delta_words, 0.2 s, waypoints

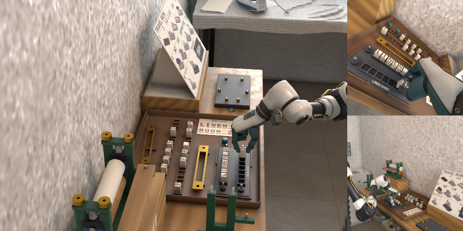R 212 947 1283, 0 100 -1, -99 1 14, 6, tips 15 31 124, 16 59 126, 7 45 63, -11 42 56, -22 41 51. Base. Camera 1874, 0 54 84, 100 1 0

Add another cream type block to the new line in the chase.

R down 5 tipaway 0 close 6t501512496i502487495m500500500r500500500l500500500
